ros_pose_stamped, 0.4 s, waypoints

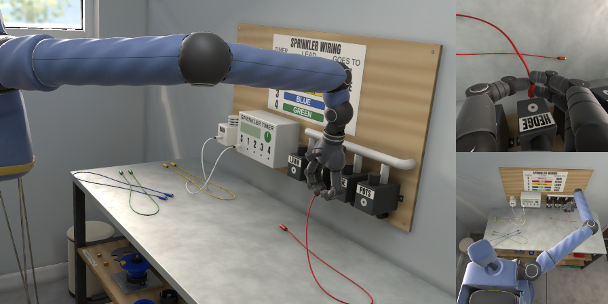R 870 -627 1068, 9 20 -98, 10 97 21, 0, tips 0 -14 159, 15 4 160, -15 13 161. Base. Camera -159 -1661 1583, 53 80 -27, 84 -54 6
pose: {position: {x: 0.8701, y: -0.6268, z: 1.0679}, orientation: {x: 0.054, y: 0.993, z: 0.103, w: 0.038}}
gripper: {position: 0.0005}
thumb: {thumb_x: 0.0000, thumb_y: -0.0143, thumb_z: 0.1587}
index: {index_x: 0.0152, index_y: 0.0040, index_z: 0.1604}
middle: {middle_x: -0.0152, middle_y: 0.0134, middle_z: 0.1609}
base: {forward: 0.0000, left: 0.0000, turn_left: 0.000}

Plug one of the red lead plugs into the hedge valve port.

pose: {position: {x: 0.8729, y: -0.6274, z: 1.0677}, orientation: {x: 0.054, y: 0.993, z: 0.101, w: 0.039}}
gripper: {position: 0.0000}
thumb: {thumb_x: 0.0000, thumb_y: -0.0013, thumb_z: 0.1505}
index: {index_x: 0.0152, index_y: -0.0071, index_z: 0.1532}
middle: {middle_x: -0.0152, middle_y: 0.0004, middle_z: 0.1536}
